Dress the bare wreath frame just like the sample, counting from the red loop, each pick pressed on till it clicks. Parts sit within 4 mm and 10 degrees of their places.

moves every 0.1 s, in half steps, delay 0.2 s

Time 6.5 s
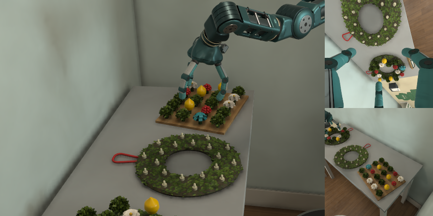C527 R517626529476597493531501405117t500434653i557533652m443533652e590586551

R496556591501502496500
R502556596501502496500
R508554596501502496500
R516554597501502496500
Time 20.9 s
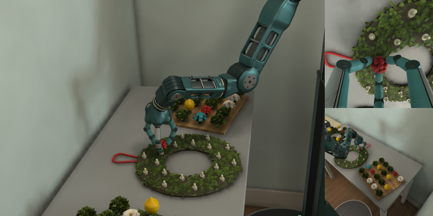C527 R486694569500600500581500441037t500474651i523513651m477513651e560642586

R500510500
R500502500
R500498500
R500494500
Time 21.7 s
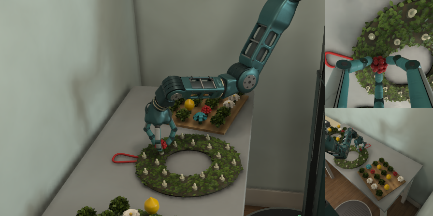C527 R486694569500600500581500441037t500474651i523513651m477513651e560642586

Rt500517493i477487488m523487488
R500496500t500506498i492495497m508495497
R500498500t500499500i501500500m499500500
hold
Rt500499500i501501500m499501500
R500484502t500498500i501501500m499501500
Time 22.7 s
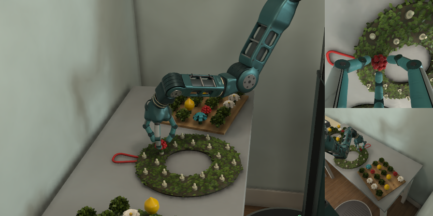C527 R486690569500600500581500441046t500469652i527515652m473515652e560642586

R526476593502514498500
R528490607502516498500
R528498607500516500500
R530500607500518500500
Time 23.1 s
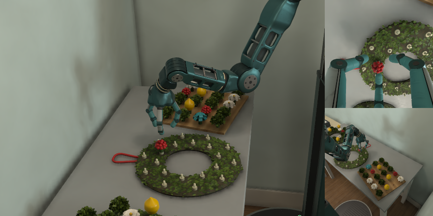C527 R490682582500600500576500435056t500464652i531518652m469518652e563645591

R530500607502518500500
R530500607502516500500
R530502607500516500500
R528500607500516500500
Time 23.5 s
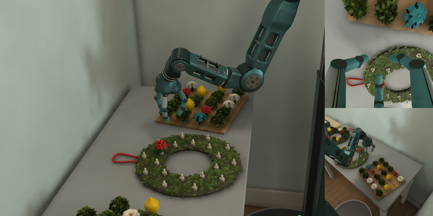C527 R496681605499600500568500426056t500464652i531518652m469518652e569648600

R528500605502516498500
R528500605502516498500
R530500605502516500500
R530500607502516500500
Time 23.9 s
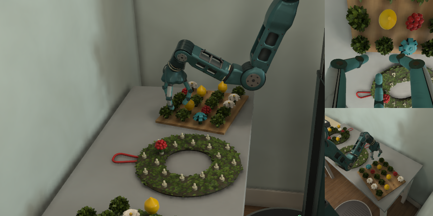C527 R502681628500600499559500419056t500464652i531518652m469518652e573650607

R530500607502516500500
R530500607500516500500
R528500605500516500500
R528500605502516500500
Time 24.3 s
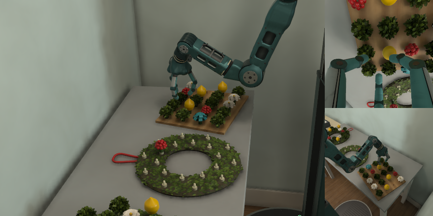C527 R508681650500600500549500413056t500464652i531518652m469518652e574650614

R530500605502518500500
R530500607502518500500
R528502607502516500500
R527504599502514500500
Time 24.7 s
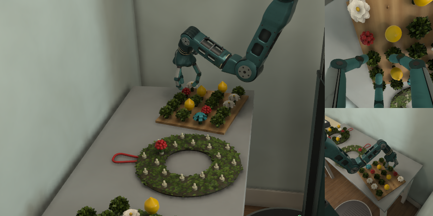C527 R515682672500600499538499407056t500464652i531518652m469518652e573648622

R526506589500514502500
R519508572500512502500
R515508555502508500500
R508504529
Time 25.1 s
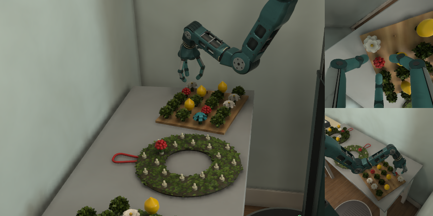C527 R521683695500600499526499403056t500464652i531518652m469518652e571643635

R503500508502502500500
hold
R500500498
R500504500
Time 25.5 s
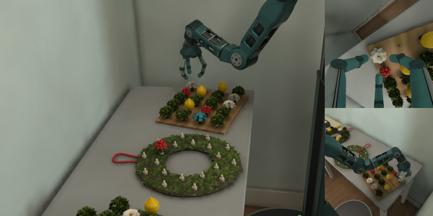C527 R522683701500600500524500403056t500464652i531518652m469518652e570642637

R500520500
R500536500
R500548500
R498550500
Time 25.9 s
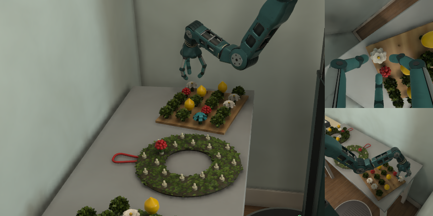C527 R522685701500600500523500403056t500464652i531518652m469518652e571642636

R498542500
R500530500
R500514500
R500504500
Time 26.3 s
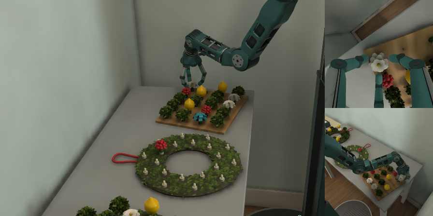C527 R522695701500600500523500403056t500464652i531518652m469518652e571643636

hold
hold
Rt500504500i496498500m504498500
hold
Rm504498500
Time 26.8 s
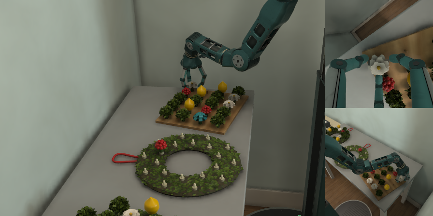C527 R522697701500600500523500403055t500464652i531518652m469518652e571643635

Rt500504500i496498500m504498500
Rt500504499i494497498m506497498
Rt500514495i482489492m518490492
Rt500523490i471483484m529483484
Rt500525489i469482483m531482483
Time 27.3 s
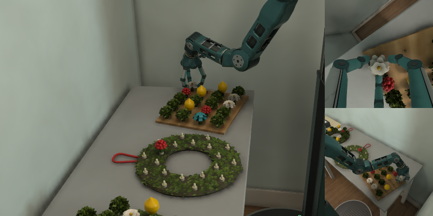C527 R522697701500600500523500403048t500468652i528516652m472516652e571643635

R500492500i470483483m530483483
R500480500
R500462498
R499448492500498500500
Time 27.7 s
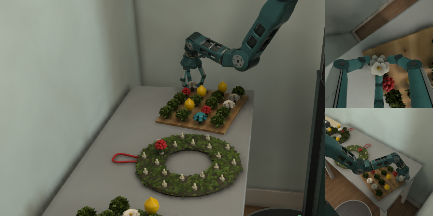C527 R522696701500600500523500403044t500470651i526515651m474515651e571643635

R493438475500496500500
R485434447500492500500
R478442422500490498500
R475458402498488498500
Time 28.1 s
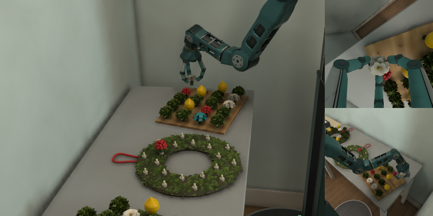C527 R522686698499600500524500403044t500470651i526515651m474515651e571643635

R472476393498486500500
R472490389498484500500
R470496389500484500500
R470500389500484498500
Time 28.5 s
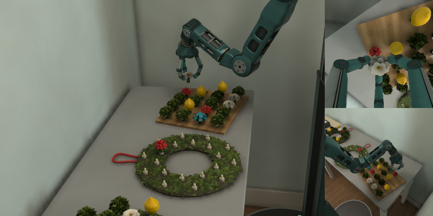C527 R517677680500600500533500406044t500470651i526515651m474515651e571646627

R469500387498486498500
R469500387498486500500
R470500389498484500500
R470500391498484500500
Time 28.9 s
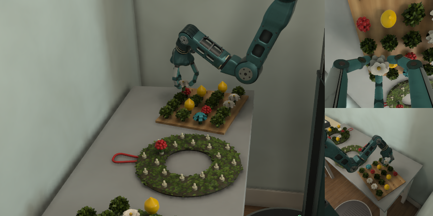C527 R509676653500600500544500410044t500470651i526515651m474515651e572649614

R470500389498484500500
R472500389500486500500
R470500389500486500500
R470500389498484500500
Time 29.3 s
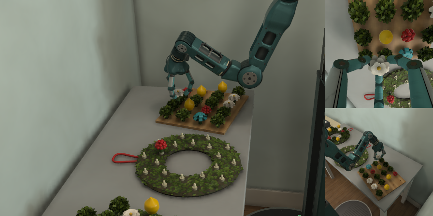C527 R503676630500600500554500416044t500470651i526515651m474515651e571649607

R470500389498484500500
R470500389498486500500
R470500389498486500500
R472500389498484500500
